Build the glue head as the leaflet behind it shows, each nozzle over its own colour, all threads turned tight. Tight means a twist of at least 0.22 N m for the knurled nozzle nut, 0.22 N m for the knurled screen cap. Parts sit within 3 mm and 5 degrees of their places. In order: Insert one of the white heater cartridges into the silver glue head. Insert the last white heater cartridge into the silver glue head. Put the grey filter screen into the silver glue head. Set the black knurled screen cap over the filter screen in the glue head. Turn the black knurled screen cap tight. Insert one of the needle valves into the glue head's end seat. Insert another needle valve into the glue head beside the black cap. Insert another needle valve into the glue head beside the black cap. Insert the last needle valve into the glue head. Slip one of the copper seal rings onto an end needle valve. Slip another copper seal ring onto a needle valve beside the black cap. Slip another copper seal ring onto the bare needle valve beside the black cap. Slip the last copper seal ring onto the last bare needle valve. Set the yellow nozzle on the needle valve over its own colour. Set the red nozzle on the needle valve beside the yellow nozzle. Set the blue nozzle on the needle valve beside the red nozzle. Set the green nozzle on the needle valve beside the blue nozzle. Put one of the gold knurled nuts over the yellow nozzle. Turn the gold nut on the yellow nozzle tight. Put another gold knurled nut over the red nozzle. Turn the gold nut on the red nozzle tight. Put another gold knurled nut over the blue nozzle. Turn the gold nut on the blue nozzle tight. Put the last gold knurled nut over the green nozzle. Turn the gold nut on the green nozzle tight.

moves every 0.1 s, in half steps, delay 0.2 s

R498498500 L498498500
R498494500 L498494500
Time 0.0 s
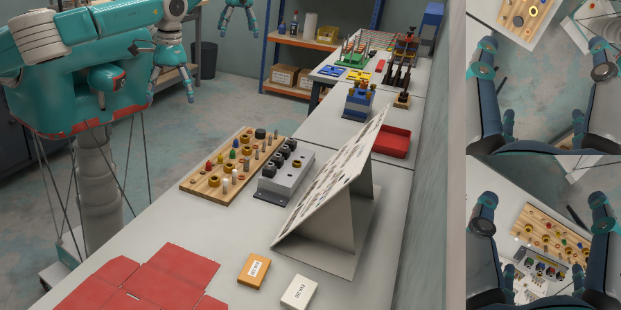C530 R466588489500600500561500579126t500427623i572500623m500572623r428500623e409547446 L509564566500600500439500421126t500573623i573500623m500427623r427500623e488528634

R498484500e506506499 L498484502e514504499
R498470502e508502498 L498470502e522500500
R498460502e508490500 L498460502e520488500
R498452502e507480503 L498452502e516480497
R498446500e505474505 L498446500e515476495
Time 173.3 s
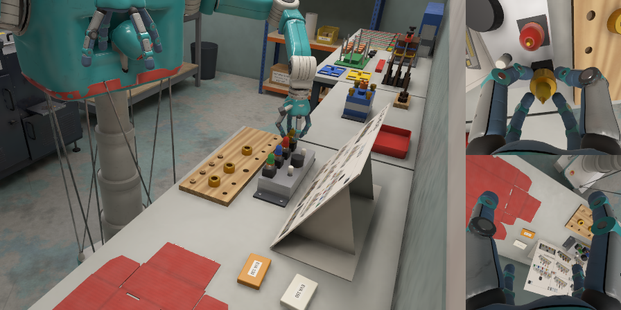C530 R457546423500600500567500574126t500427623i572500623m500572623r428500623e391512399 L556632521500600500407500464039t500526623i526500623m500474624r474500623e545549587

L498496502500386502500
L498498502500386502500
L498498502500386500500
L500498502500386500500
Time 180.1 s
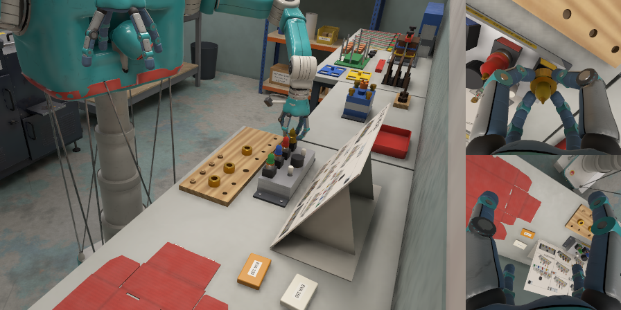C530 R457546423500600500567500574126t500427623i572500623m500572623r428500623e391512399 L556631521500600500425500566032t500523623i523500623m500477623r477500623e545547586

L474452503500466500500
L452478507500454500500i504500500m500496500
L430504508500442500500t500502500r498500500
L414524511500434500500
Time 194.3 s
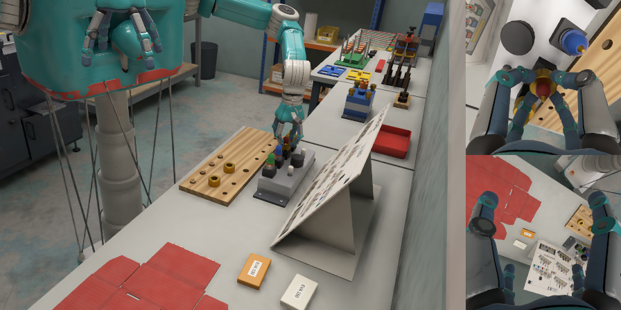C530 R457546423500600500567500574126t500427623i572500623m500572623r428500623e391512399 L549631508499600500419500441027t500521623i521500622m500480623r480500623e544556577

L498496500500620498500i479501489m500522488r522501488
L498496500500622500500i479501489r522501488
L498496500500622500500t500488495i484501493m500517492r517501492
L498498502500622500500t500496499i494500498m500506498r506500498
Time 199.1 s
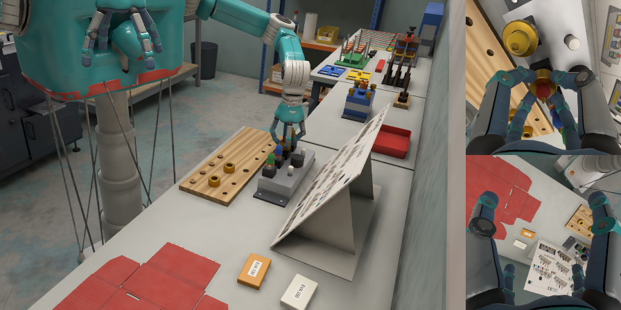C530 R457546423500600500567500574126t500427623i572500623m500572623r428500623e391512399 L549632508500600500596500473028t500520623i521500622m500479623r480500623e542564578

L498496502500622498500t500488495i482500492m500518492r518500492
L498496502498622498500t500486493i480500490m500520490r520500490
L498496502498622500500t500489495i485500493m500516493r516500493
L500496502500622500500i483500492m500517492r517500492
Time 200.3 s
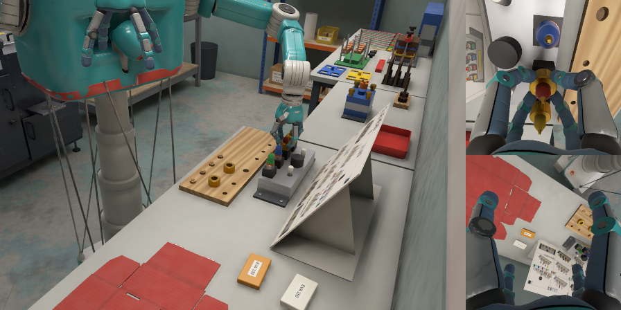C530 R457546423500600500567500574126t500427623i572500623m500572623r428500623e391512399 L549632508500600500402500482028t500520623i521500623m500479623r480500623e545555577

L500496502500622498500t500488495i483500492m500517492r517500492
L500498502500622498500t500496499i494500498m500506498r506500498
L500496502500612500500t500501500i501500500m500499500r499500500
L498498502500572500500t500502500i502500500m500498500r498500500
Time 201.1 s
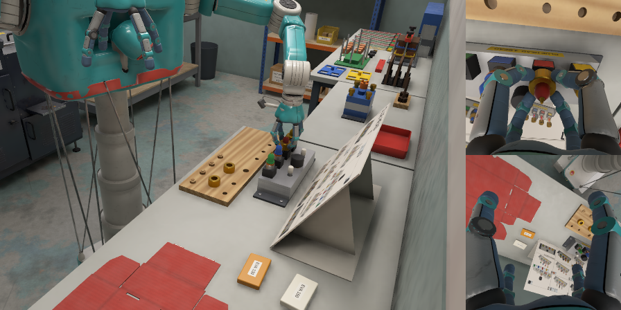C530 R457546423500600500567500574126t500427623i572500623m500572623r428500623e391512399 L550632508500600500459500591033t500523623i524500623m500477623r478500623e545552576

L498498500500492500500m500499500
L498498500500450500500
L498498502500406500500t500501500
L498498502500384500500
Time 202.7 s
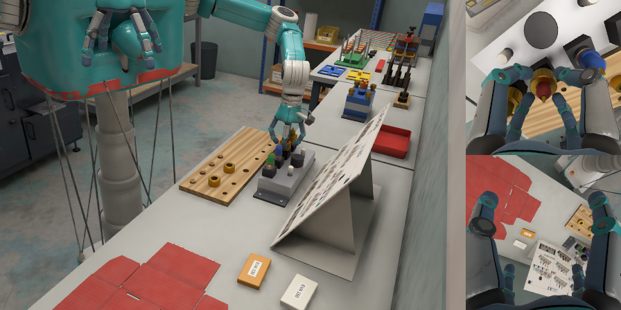C530 R457546423500600500567500574126t500427623i572500623m500572623r428500623e391512399 L549632508500600500487500401039t500527623i526500623m500474623r474500623e544559578

L498498502500380502500
L498496502500378502500
L498498502502378500500
L500498500502380500500
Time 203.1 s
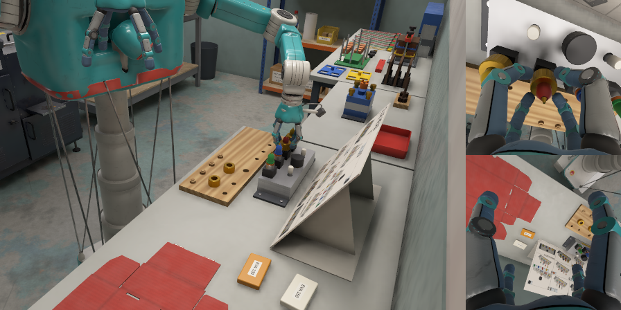C530 R457546423500600500567500574126t500427623i572500623m500572623r428500623e391512399 L549632508499600499569500428039t500527623i526500623m500474623r474500623e543562578

L500496500500380500500
L498496500500378500500
L498498500500378500500t500496500i495500500m500505500r504500500
L500498502500378502500t500495500i494500500
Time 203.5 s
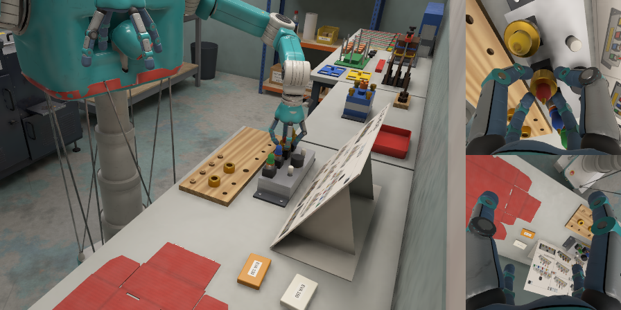C530 R457546423500600500567500574126t500427623i572500623m500572623r428500623e391512399 L550632508500600500600500509039t500527623i526500623m500474623r474500623e542565579

L500496502500386500500t500495500m500505500r505500500
L498498502500428500500t500495500i494500500m500501500r505500500
Lt500495500i500500499r505500500
L500498500500496500500t500497498i493500497m500507497r505500498
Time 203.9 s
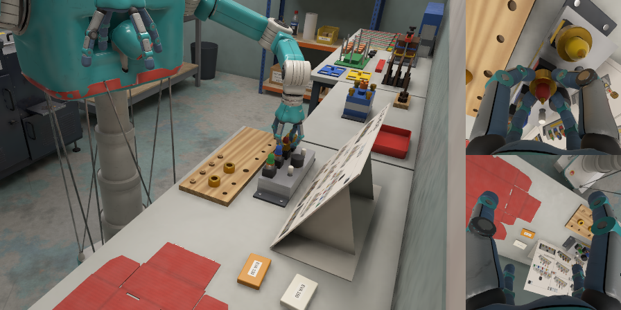C530 R457546423500600500567500574126t500427623i572500623m500572623r428500623e391512399 L549632508500600500551500586031t500522623i522500624m500477624r477500623e540570579

Lt500491496i484500493m500517493r514500494
L498498500500508500500t500486492i476500488m500524488r521500488
L498496502500550500500t500485492i476500487m500524488r522500488
L500496502500594500500m500523488
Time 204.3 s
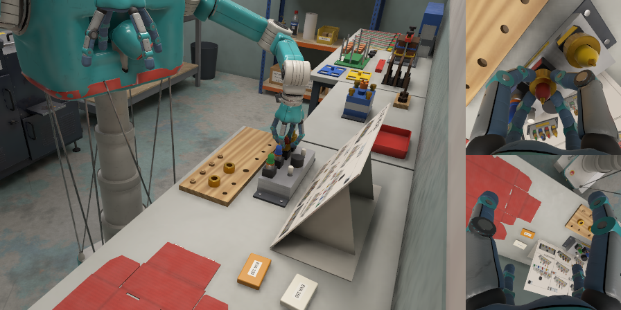C530 R457546423500600500567500574126t500427623i572500623m500572623r428500623e391512399 L549632508500600500547500588028t500520623i521500623m500479623r479500623e540570579

L500496502500616498500
L498496502498620498500
L498496502500622500500
L498496502500622500500
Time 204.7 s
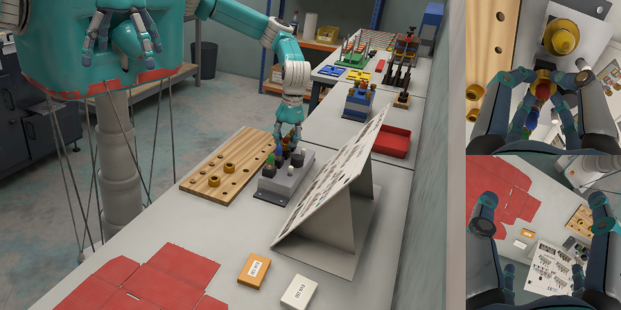C530 R457546423500600500567500574126t500427623i572500623m500572623r428500623e391512399 L550632508500600500592500539027t500520622i520500623m500479623r479500623e541566579

L498496502500622500500
L498496502500622498500
L498496502500622498500
L498496502498622500500
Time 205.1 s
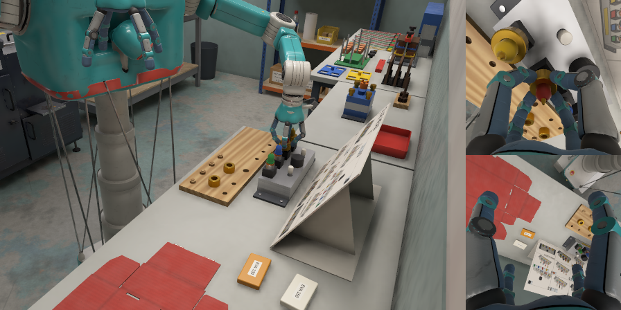C530 R457546423500600500567500574126t500427623i572500623m500572623r428500623e391512399 L550632508499600500593501462027t500520622i520500623m500479623r479500623e542564578

L498496502500622500500
L498496502500620498500
L498496502500622498500
L498496502500622500500
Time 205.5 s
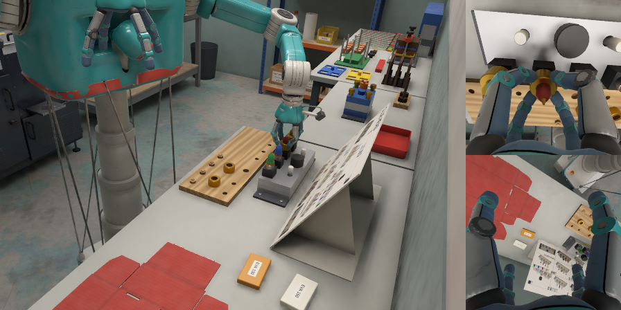C530 R457546423500600500567500574126t500427623i572500623m500572623r428500623e391512399 L549632508500600500518500402027t500520622i520500623m500480623r480500623e544560578

L498496502500622500500
L498496502498622500500
L498496502498622500500
L500496502500622498500
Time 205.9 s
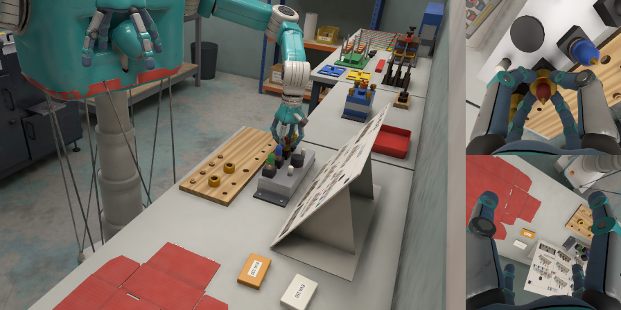C530 R457546423500600500567500574126t500427623i572500623m500572623r428500623e391512399 L549632508500600500434500425027t500520622i520500623m500480623r480500623e544557577

L500496502500622498500
L500496502500622500500
L500496502500622500500
L500496502500620498500t500489495i482500492m500517492r517500492
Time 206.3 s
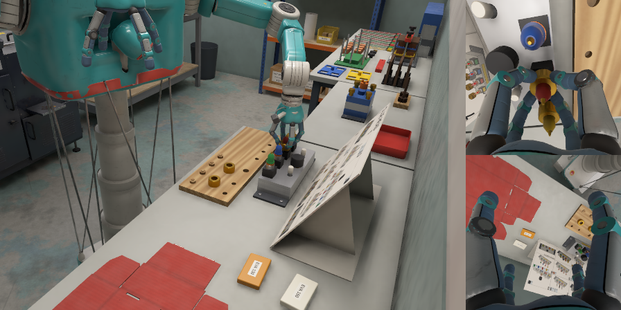C530 R457546423500600500567500574126t500427623i572500623m500572623r428500623e391512399 L549632508500600500400500505027t500520622i520500623m500480623r480500623e545555576

L500496502500620498500t500496499i494500498m500506498r506500498
L500496502500614500500t500501500i501500500m500499500r499500500
L500498502500574500500t500502500i502500500m500498500r498500500
Lt500503500i502500500m500497500r497500500
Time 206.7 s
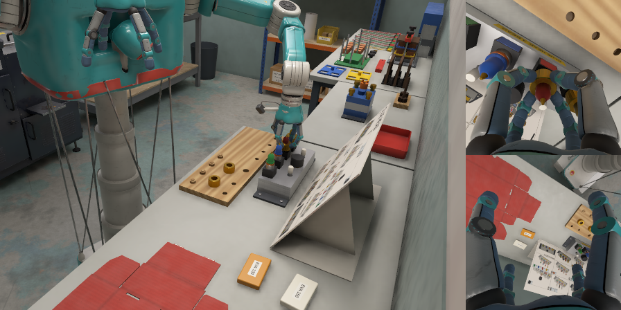C530 R457546423500600500567500574126t500427623i572500623m500572623r428500623e391512399 L549632508500600500440500580029t500521623i521500624m500479623r479500623e545553576

Lt500503500i502500500m500497500r496500500
Li502500499r497500500
L498496500500494500500
L498496500500458500500m500499500r499500500
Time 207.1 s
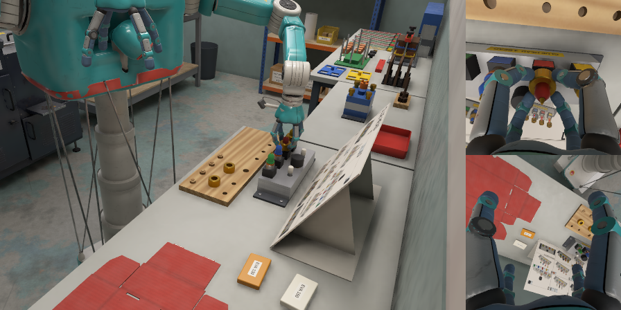C530 R457546423500600500567500574126t500427623i572500623m500572623r428500623e391512399 L550632508500600500459500591035t500524623i524500624m500476623r477500623e545553576

L498498500500414500500t500501500i501500500r499500500e500500500
L498498500500390502500i501500500m500499500
L498496500500386500500t500501500r499500500
L498498502500384500500
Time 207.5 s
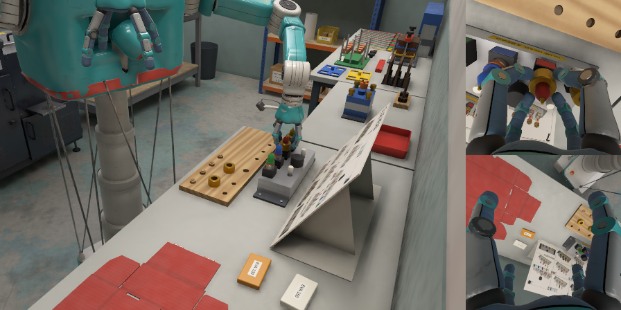C530 R457546423500600500567500574126t500427623i572500623m500572623r428500623e391512399 L550632508500600500426500567038t500525623i525500623m500474623r474500623e545553576

L498496502500384500500
L498498502500386500500
L498498500500386500500
L498498500500384500500
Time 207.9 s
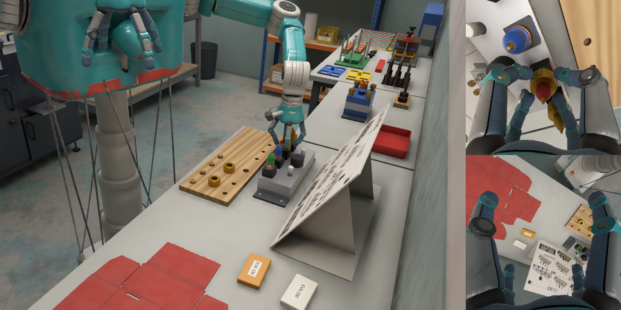C530 R457546423500600500567500574126t500427623i572500623m500572623r428500623e391512399 L549632508500600500401500488039t500526623i526500623m500474623r474500623e545555576

L500496502500384500500
L500496502500386500500
L498496500498386500500
L498498502500384500500
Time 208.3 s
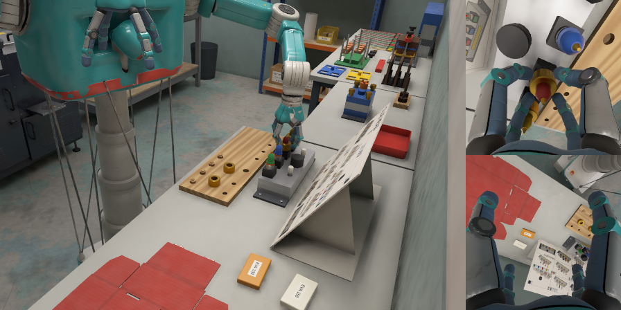C530 R457546423500600500567500574126t500427623i572500623m500572623r428500623e391512399 L550632508500600500444500417039t500526623i526500623m500474623r474500623e544558577

L498498502500384500500
L498498500500384500500
L498498500500386502500
L500498500500384502500
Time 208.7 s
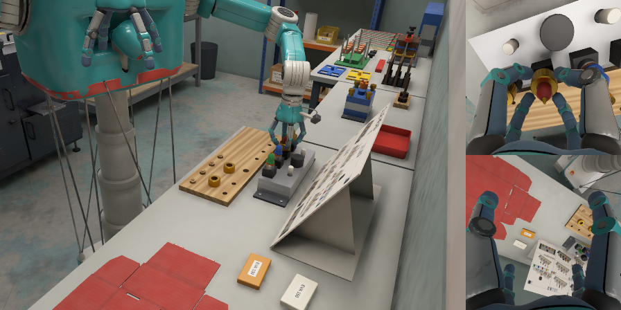C530 R457546423500600500567500574126t500427623i572500623m500572623r428500623e391512399 L550632508500600500525500403039t500526623i526500623m500474623r474500623e543561578

L500498502500384500500
L498496502500386500500
L498496502500386500500
L498498500500384500500
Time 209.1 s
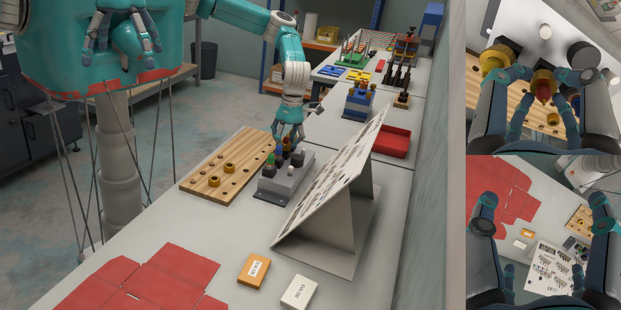C530 R457546423500600500567500574126t500427623i572500623m500572623r428500623e391512399 L550632508500600500589500455039t500526623i526500623m500474623r474500623e542564579

L500498500500384500500
L498498500500384502500
L500496502500384502500t500497500i497500500m500504500r503500500
L500496502500386500500t500495500i496500500m500506500r505500500e496512500
